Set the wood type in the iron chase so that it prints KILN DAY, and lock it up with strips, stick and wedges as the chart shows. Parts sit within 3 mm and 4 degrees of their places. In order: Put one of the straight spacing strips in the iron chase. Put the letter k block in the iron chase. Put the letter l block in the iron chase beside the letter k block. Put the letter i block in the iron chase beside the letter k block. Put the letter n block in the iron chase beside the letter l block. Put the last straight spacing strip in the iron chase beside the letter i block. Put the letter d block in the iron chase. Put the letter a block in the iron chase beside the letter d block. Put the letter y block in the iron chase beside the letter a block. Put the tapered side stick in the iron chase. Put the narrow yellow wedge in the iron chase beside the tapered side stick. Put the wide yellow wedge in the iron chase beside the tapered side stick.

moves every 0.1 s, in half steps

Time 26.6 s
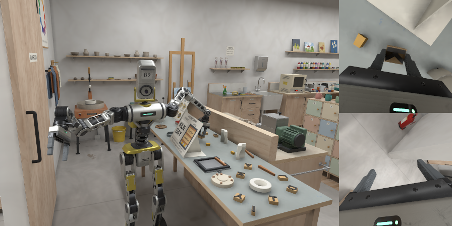C513 R382612491511580440489441420110e371606585 L577673761478597486444499583049e532576765

L519474445505482489500
L525470422506476485500
L527476407506474485500
L529482397505472485500e520466474
L528486395504470486500e526468470
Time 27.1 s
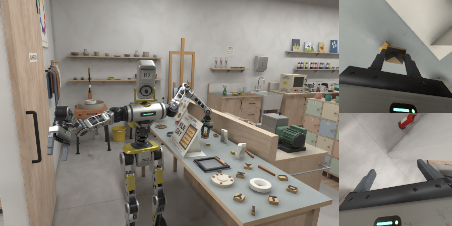C513 R382612491511580440489441420110e371606585 L584667741493599489428503569049e534566760

L528486396502470486500
L526488396501470487500
L522488394498468488500
L520492393498468490500
L520492393497470492500
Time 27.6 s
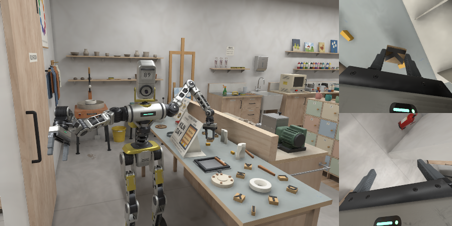C513 R382612491511579440489441420110e371606585 L590664713507599490412511547049e546558747

L518494392493470495500
L517496392493468495500
L514496393493468497500
L512498392492470499500
L512498392489468500500
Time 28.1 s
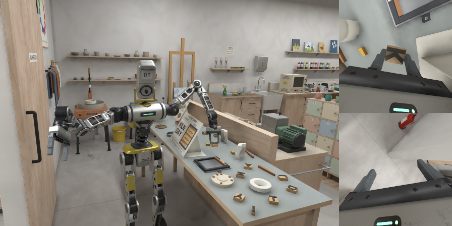C513 R382612491511580440489441420110e371606585 L595663684513598488403515521049e559557732

L510500391489468500500
L508502390490468502500
L506506391489468504500
L504510391486468507500
L500512391485470509500
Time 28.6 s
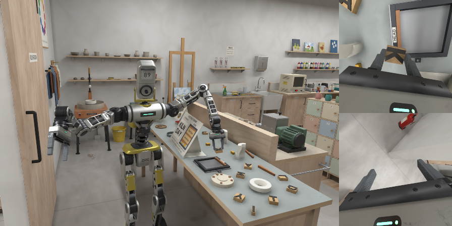C513 R382612491511580440489441420110e371606585 L597664655514598483401512490049e572565717

L498516394487470510500
L496524404487472510500
L494530419489476510500
L493530445490482509500
L496526470493488506500
